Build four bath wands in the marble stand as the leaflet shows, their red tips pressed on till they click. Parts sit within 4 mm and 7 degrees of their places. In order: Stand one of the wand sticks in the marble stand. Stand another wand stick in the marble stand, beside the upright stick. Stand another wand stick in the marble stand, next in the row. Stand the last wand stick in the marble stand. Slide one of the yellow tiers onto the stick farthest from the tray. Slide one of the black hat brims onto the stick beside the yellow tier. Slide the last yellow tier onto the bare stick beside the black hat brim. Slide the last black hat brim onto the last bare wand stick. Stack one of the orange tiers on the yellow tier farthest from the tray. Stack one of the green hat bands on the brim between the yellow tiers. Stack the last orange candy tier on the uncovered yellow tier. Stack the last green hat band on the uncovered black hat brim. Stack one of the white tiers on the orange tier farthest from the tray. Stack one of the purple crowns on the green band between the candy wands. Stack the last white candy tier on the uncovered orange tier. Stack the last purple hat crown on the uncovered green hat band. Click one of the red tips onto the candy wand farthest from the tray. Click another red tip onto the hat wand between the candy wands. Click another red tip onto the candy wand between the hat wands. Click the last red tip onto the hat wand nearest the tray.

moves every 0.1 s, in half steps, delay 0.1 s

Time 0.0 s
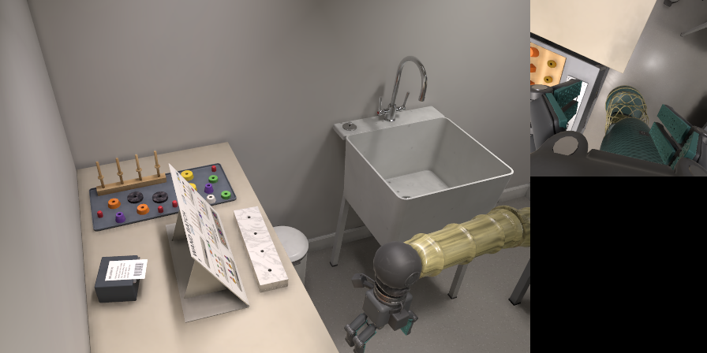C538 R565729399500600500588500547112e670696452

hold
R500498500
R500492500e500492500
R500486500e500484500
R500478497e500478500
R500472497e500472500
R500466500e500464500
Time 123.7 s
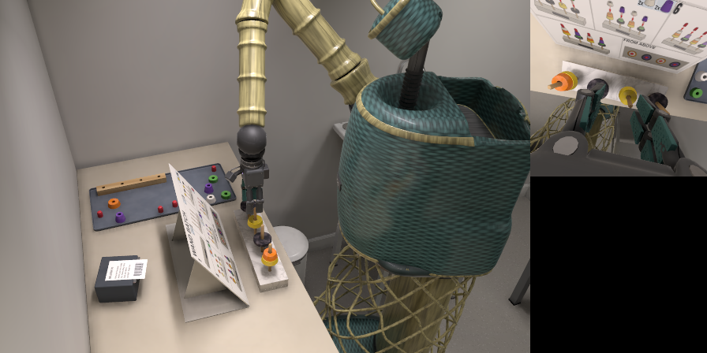C538 R490747534500600499476501597050e501600615

R444522588501504502500e511526577
R447526589503504501500e511528571
R451530588503504501500e511530567
R453532589503504501500e512530564
R456536590503504501500e513532560
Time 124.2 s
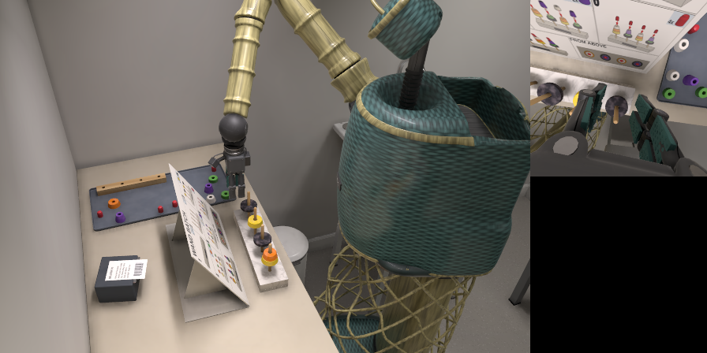C538 R476754558500600499479501598050e504608637

R460542591503504501500e511534556
R462544590503504501500e510536554
R464546589503504501500
R467546590500504500500
R465544591501504502500e513540551
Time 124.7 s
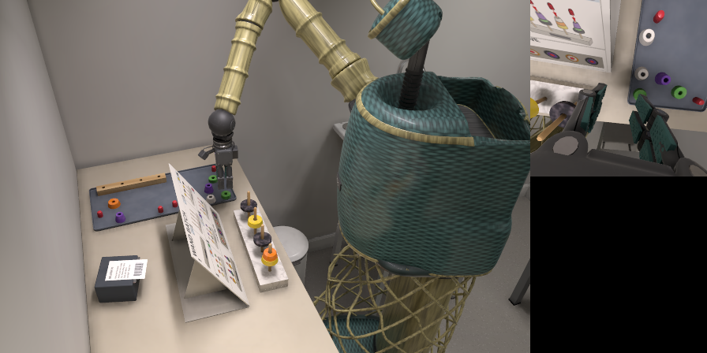C538 R465765583500600499483501599050e508619653

R462544590503504501500e512540547
R462544590e512540542
R461542588503504501500e512542541
R467536581
R474532570
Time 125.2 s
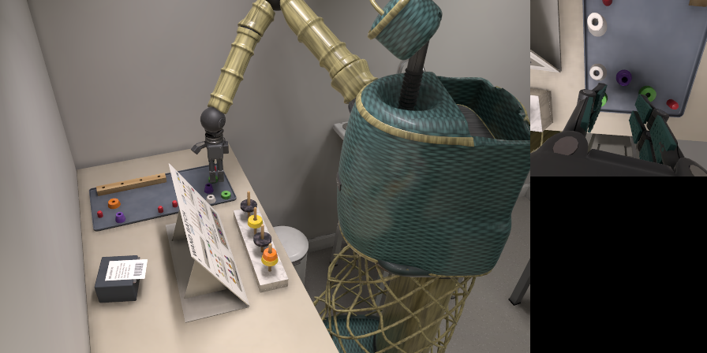C538 R455777607500600500486500599050e511631666

R479524551500502500500
R486516531
R492508514
R499502503
hold
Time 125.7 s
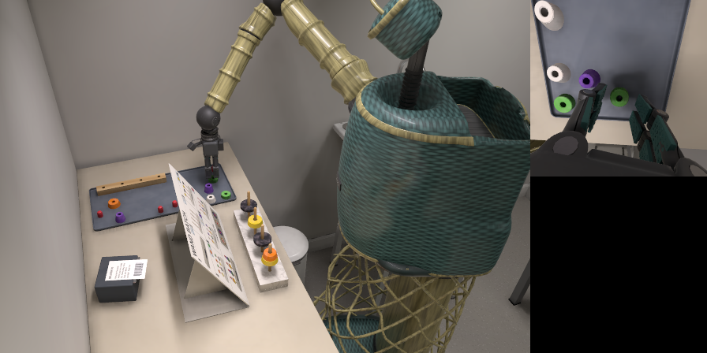C538 R451782618500600499487501599050e512634669

hold
R502512499e494508500
R503526501e486516497
R503534501e483516494
R502534499501500502500e479518491
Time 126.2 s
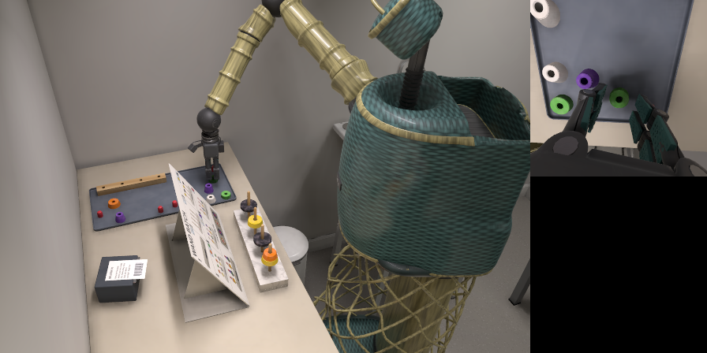C538 R451786618500600500487500599050e510637668

R502526499e485514495
R500514500e490510495
R500506500e495504498
Re501502502
hold
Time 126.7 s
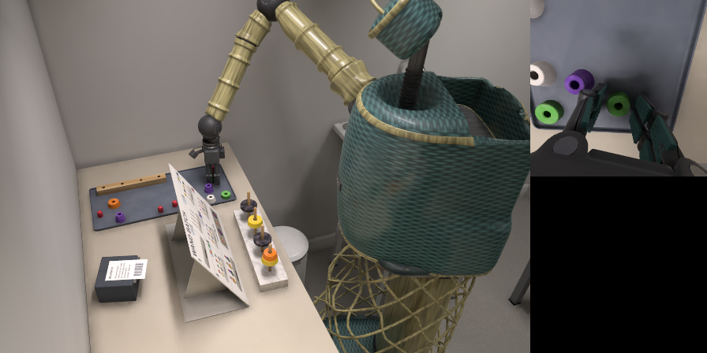C538 R451791618500600500487500599050e507639667

R501498497500500500472
hold
hold
hold
hold
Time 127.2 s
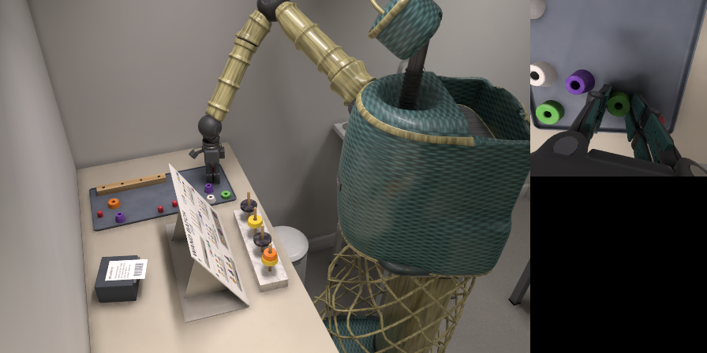C538 R451791618500600500487500599034e507639667

hold
R502476499
R502452495
R512434470502498499500e525458499
R523426444502496499500e518452486
R530430424e509448473
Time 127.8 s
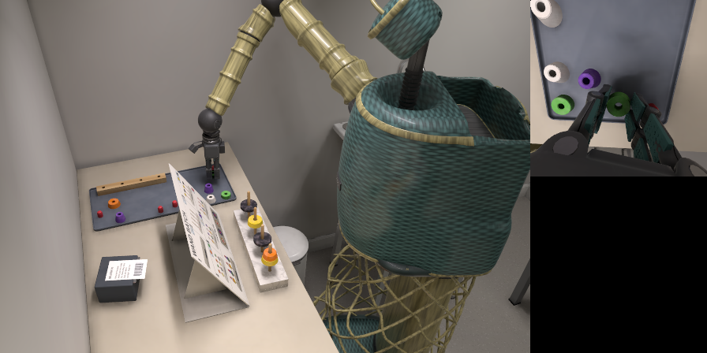C538 R453780614499600500486500599034e512630667

R534440412499496498500e499452464
R537450408499496498500e490456457
R536454406499496498500e484458453
R535458403499494498500e480462448
R536462400e478466444
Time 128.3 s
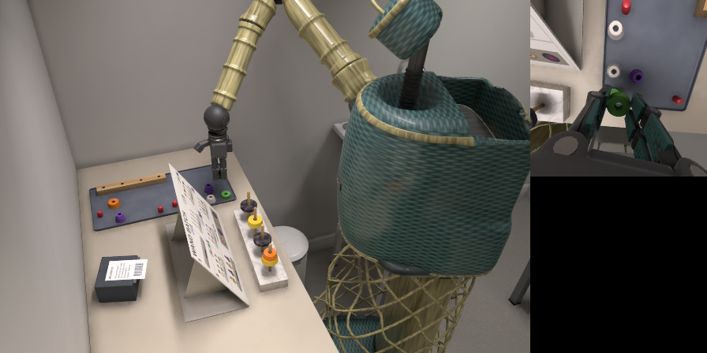C538 R463765590499600501482499598034e509617654

R538466399498496501500e479466440
R538468399498494501500e476466434
R538470399497494499500e473470431
R537470397499494498500e474472428
R539472397499494498500e475474426
